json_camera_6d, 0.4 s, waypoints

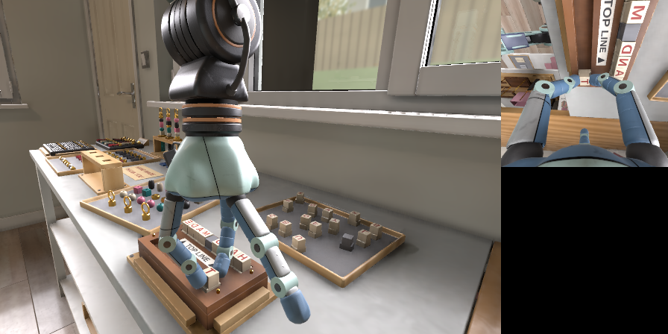R -40 115 289, -1 99 13, 98 -2 22, 80, tips 0 -16 147, 14 8 147, -97 56 127. Base. Camera 1003, 2 -97 -25
{"arm": {"position": [-0.040, 0.115, 0.289], "rotation": [-0.220, -0.131, 0.967, 0.975, -0.022, 0.219], "gripper": 0.080, "thumb": [0.000, -0.016, 0.147], "index": [0.014, 0.008, 0.147], "middle": [-0.097, 0.056, 0.127]}, "base": [0.000, 0.000, 0.000]}

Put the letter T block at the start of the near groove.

{"arm": {"position": [-0.038, 0.119, 0.287], "rotation": [-0.219, -0.217, 0.951, 0.976, -0.027, 0.218], "gripper": 0.065, "thumb": [0.000, -0.012, 0.146], "index": [0.012, 0.005, 0.145], "middle": [-0.098, 0.056, 0.126]}, "base": [0.000, 0.000, 0.000]}
